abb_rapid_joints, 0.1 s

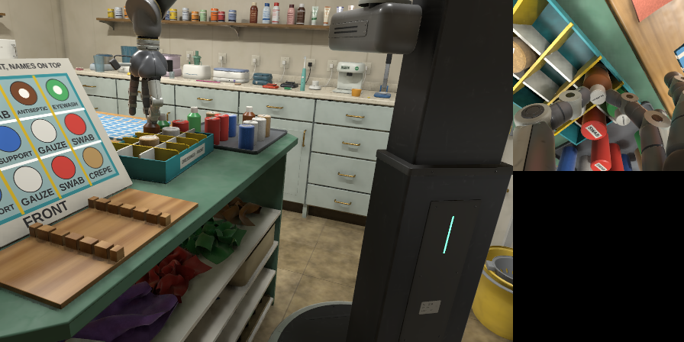R joints -56 63 14 73 -33 53 41, 351 601 911, 1 0 -100, 94 35 1, 17, tips 0 -22 175, 30 96 176, 0 18 177, -30 95 176. Torso joints 911. Base. Camera -705 506 1109, 93 -19 -33, -19 -98 5
MoveAbsJ [-55.6,63.5,14.4,72.8,-32.6,53.4,40.8], vmax, fine, tool0;
g_MoveTo 16.5;
Set_thumb [0.0,-22.1,174.8];
Set_index [30.3,95.5,175.8];
Set_middle [0.0,17.8,176.6];
Set_ring [-30.3,94.8,176.0];
Set_torso [910.9];
Set_base [0.0,0.0,0.0];

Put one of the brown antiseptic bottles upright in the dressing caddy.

MoveAbsJ [-54.9,63.9,15.4,73.1,-33.9,52.7,42.0], vmax, fine, tool0;
g_MoveTo 2.0;
Set_thumb [0.0,3.7,163.0];
Set_index [30.3,95.2,175.9];
Set_middle [0.0,-20.8,154.9];
Set_ring [-30.3,94.7,176.1];
